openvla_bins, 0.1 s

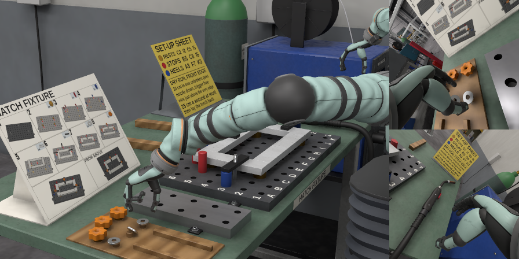R 543 -206 2005, 0 95 32, -74 -21 64, 64, tips 13 1 104, 18 78 105, 3 77 105. L -120 178 1335, -1 95 32, 100 1 -1, 25, tips 13 -14 104, 13 -65 105, 5 -37 63. Base. Camera 623, 0 -95 -32

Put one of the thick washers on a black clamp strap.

128 128 128 128 128 128 202 128 128 128 128 128 128 128 128 128 128 128 128 128 128 128 79 128 128 128 128 128 128 128 128 128 128 128 128
